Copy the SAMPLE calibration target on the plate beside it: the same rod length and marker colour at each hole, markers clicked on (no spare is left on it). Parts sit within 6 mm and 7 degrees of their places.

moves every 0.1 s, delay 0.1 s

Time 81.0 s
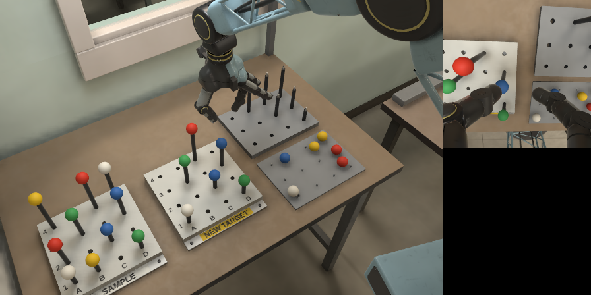C550 R501686444504600503587495549044t500465676i530624657m500533678r470622659e557555365

R552515512500508500500
R553516513500509499500
R553518512500509499500
R551519512500509499500
R551520512500508500500
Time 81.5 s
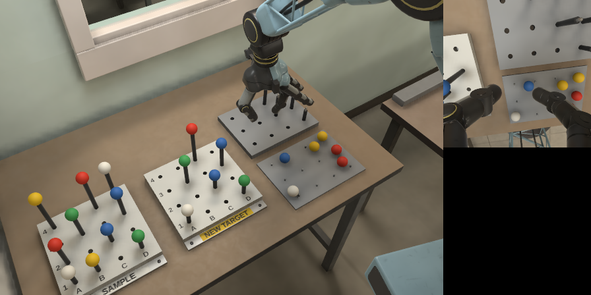C550 R528694451505600502593495535044t500465676i530624657m500533678r470622659e565552370

R551520512500508500500
R551521512500508499500
R550522512500508499500
R549524511500508499500
R546525511500507500500
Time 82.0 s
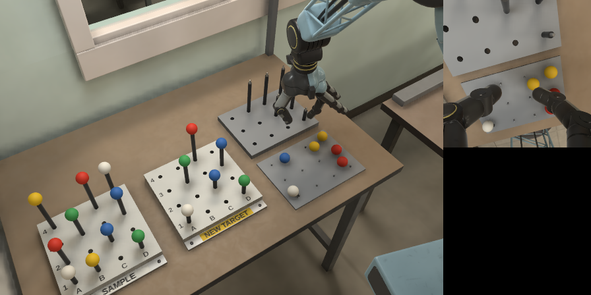C550 R555706458506600501598494521044t500465676i530624657m500533678r470622659e571553379

R539524509500505500500
R531521507500504500500
R520514504501503499500
R511509502
R504504500500501500500
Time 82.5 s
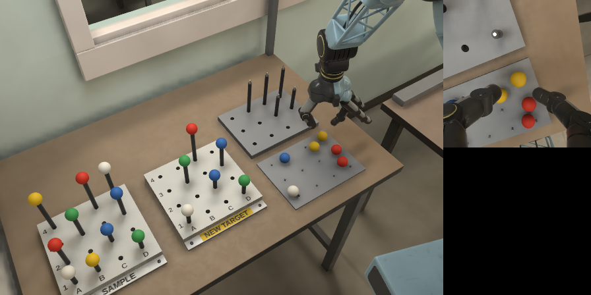C550 R574717462506600501599494512044t500465676i530624657m500533678r470622659e576558389

R502501500
hold
hold
hold
R500506500
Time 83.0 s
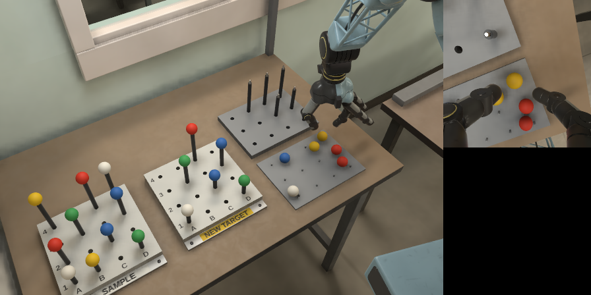C550 R575718462506600500599494511044t500465676i530624657m500533678r470622659e576559390

R500513499
R499521499
R499524499
R500521499
R501515500501499500500t500501500m500499500r500502498
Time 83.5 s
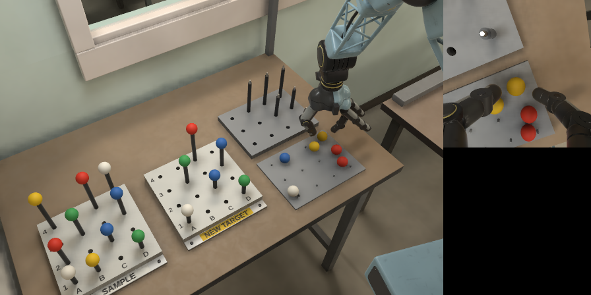C550 R574726462506600500599494511044t500465676i530624657m500533678r470622659e574563394

R501509499t500505500m500496500
R500504499t500508500m500492500
Rt500506500m500494500r500503497
R500500500t500507498i500498502m500489497r500502498
Rt500518494i500495504m500473490r500499501
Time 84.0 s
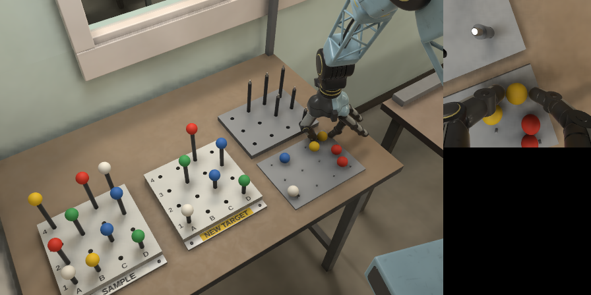C550 R574730462506600501599494512032t500471676i530624657m500526678r470621660e574566396

Rt500528488i500493506m500460480r500496503
R500500500t500530487i500492506m500459479r500493505
Rt500530487i500492506r500492506
Ri500492506r500492506
Rt500528488i500492505r500492505
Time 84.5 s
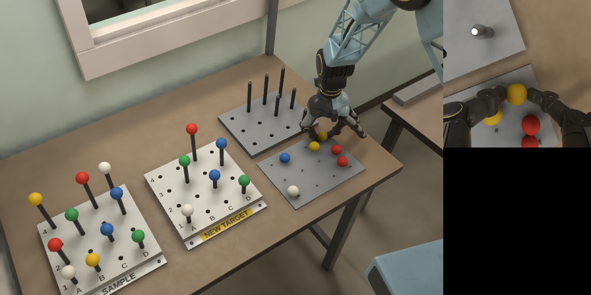C550 R574730462506600501599494512024t500475675i530615664m500522676r470614666e574566396

R500499500i500492505m500460480r500494504
R500492500t500527489i500492505m500461481r500495503
R500483501t500526489i500492505m500462481r500495503
R497469505500499500500i500492504r500496502
R493459512500497500500t500525490i500493504m500463482
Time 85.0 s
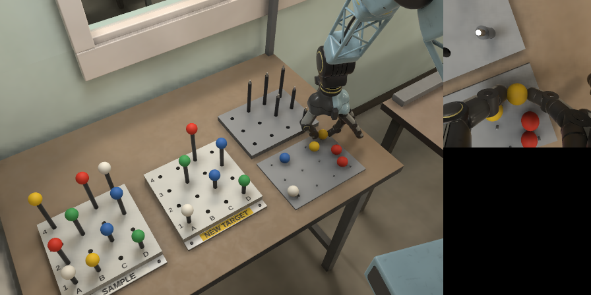C550 R574727462506600501599494512024t500475675i530603672m500522676r470604672e574564395

R487458523500496500500i500494503r500498501
R481464531499496500500r500497501
R480474534499496499500
R481483531500497499500t500524490m500464483r500497501
R486491523500498500500m500465483r500496502
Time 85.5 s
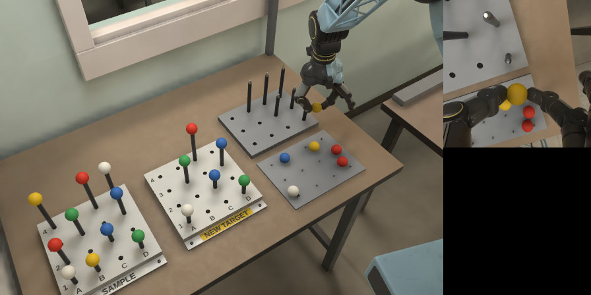C550 R567708474506600501598494518024t500475675i530595676m500522676r470599675e575559390

R492496515
R497499507
hold
hold
hold
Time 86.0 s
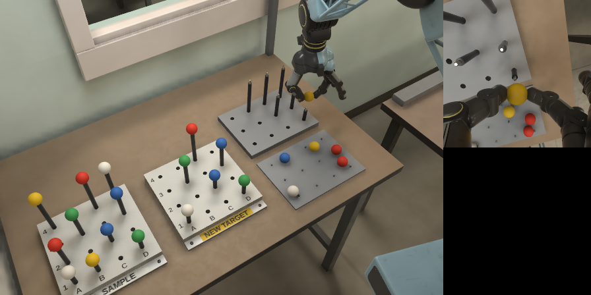C550 R563705481506600501598494520024t500475675i530595676m500522676r470595676e573562393

R500506500
R500512500
R500516501
R500516501
R500512500
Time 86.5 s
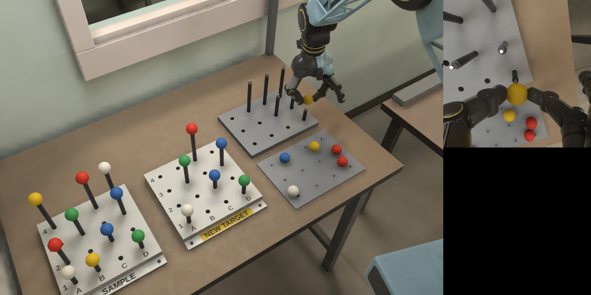C550 R563710481506600501598494520024t500475675i530595676m500522676r470595676e572565394

R500509500
R500507500
R500507500
hold
hold
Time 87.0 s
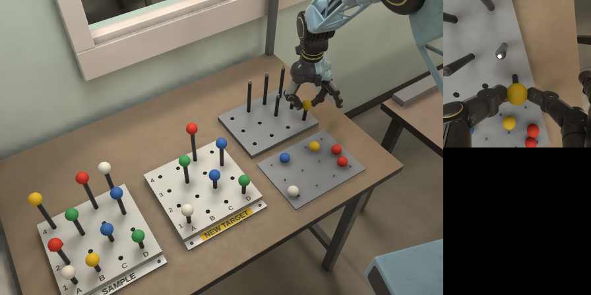C550 R563715481506600501598494520024t500475675i530595676m500522676r470595676e571567397

hold
hold
R500504500
R500507500
R500507500
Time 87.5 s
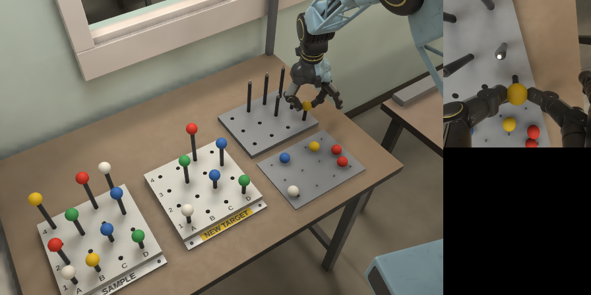C550 R563716481506600501598494520024t500475675i530595676m500522676r470595676e571568397

R500505500
hold
hold
R500497499
R500488499500499500500
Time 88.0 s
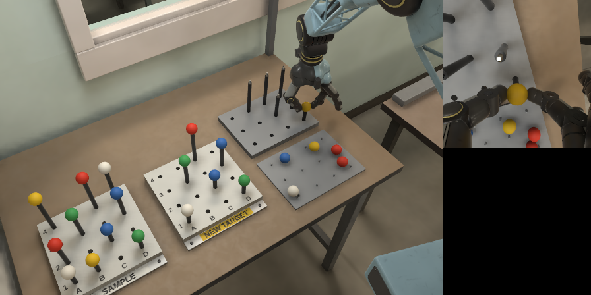C550 R563717481506600501598494520024t500475675i530595676m500522676r470595676e571569397

R499472499500498500500
R497458497500496500500
R490454488500493500500
R482458479500490500500
R475467470499488500500
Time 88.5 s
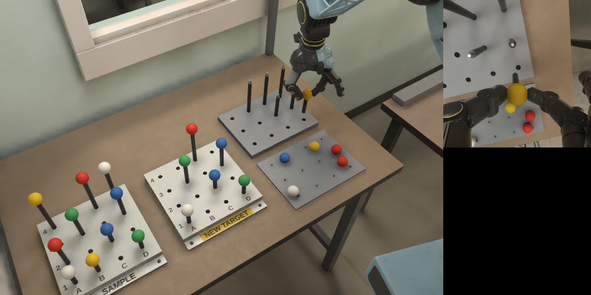C550 R560700478505600502596494527024t500475675i530595676m500522676r470595676e574560390

R470476465499487499500
R467484462499487499500
R465488461500486500500
R465492460500485500500
R465495460499485500500
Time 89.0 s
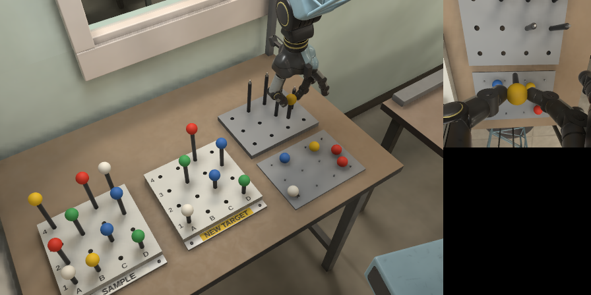C550 R543689459505600504586494550024t500475675i530595676m500522676r470595676e574549374

R464498459499485500500
R464500459499485500500
R465502460499484500500
R465504460499484500500
R465505460500485500500
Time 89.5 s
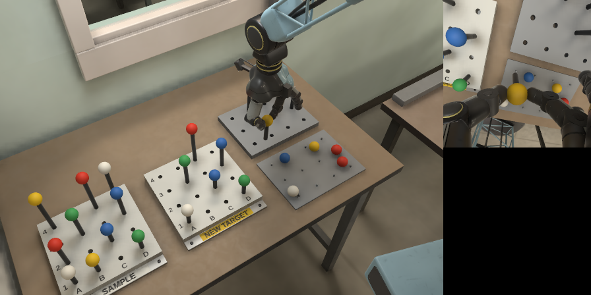C550 R524689437505600504569494572024t500475675i530595676m500522676r470595676e571545363

R465505459500485501500
R465506460499485501500
R465508461499485500500
R465510461500486500500
R465511459500486500500
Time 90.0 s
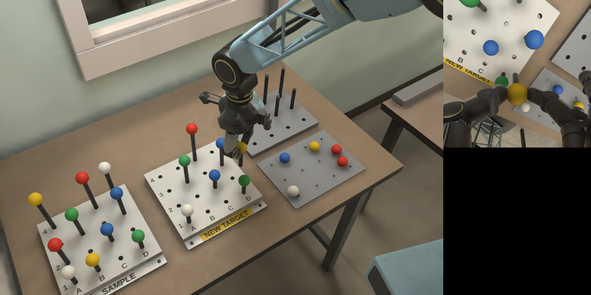C550 R506693416503600505546494588024t500475675i530595676m500522676r470595676e566545355

R467513461500487501500
R468514463500488501500
R472514468500490500500
R477513474499492500500
R485510483499495501500
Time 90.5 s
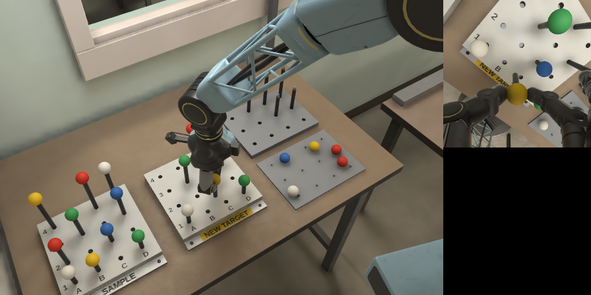C550 R489700397502600506526493596024t500475675i530595676m500522676r470595676e557548349

R492506490500497501500
R497503495
hold
hold
hold
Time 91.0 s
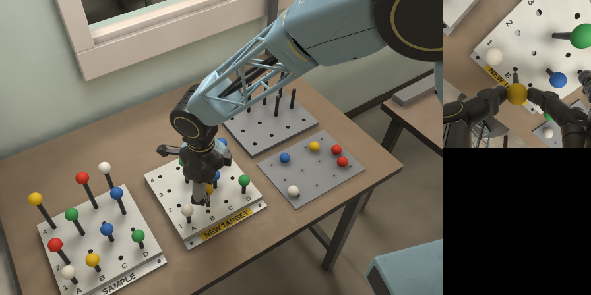C550 R486702393501600506522494597024t500475675i530595676m500522676r470595676e554550348

hold
hold
R500508500
R499515501
R499518501
R499514501
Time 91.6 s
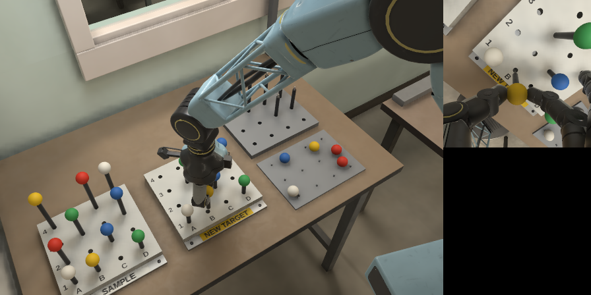C550 R485705393501600506523494597024t500475675i530595676m500522676r470595676e552552349

R500510500500500500500
R500507500
R500506500
R501506500
R500504500
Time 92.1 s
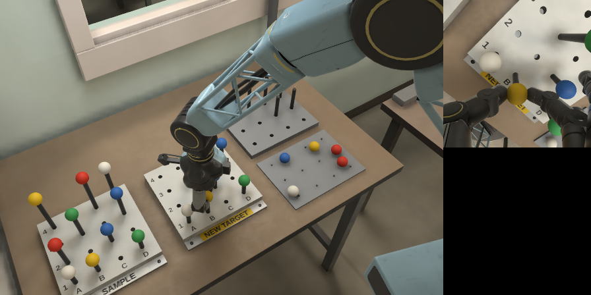C550 R485711393502600506522494597024t500475675i530595676m500522676r470595676e549555350

hold
hold
hold
R501504500
R501508500t500518493m500472488
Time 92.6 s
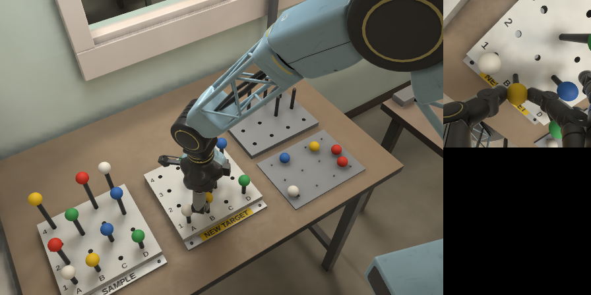C550 R485712393501600506523494597024t500475675i530595676m500522676r470595676e549556350

R500508500t500506498m500490497
R500505500t500499500m500500501
Rm500501500
hold
Rt500499500
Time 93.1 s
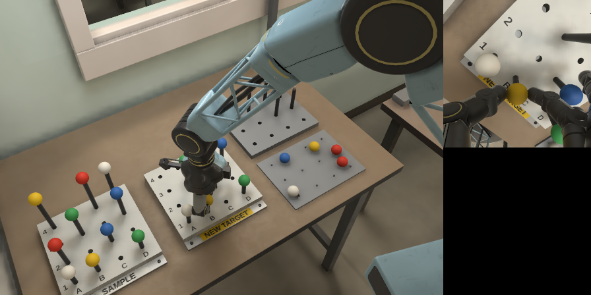C550 R485715393501600506522494597028t500473675i530595676m500525677r470595676e547557351

Rt500497500m500502500
Rt500496500m500503500
Rt500496500m500503500
R500498500i500509496m500503500r500508496
R500492500i500517491r500517491
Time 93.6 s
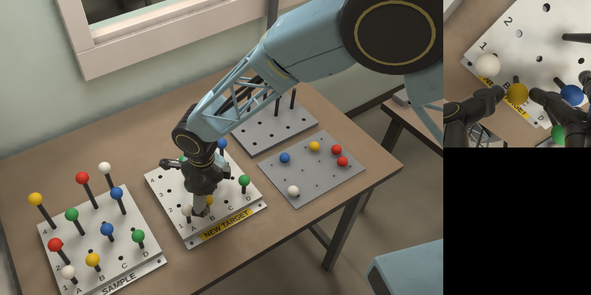C550 R485715393501600506522494597035t500469675i530595676m500528677r470595676e547557351

R502484501t500498501i500521487m500502501r500518489
R509474502500501500500i500518487m500502501r500515490
R519470505500503500500t500497501i500512491m500503501r500511491
R533477509500504500500i500508493r500510492
R544489513499505499500r500507494
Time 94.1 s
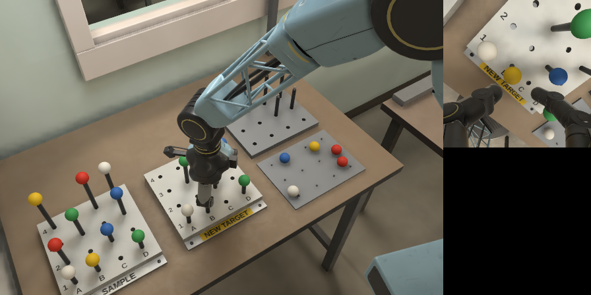C550 R490704395501600506525494597041t500467676i530621660m500531678r470618662e554551349

R549498514499506499500i500503497
R549503514500507500500m500501500r500502498
R548507513500506500500
R548510513500506499500
R548513514500506499500
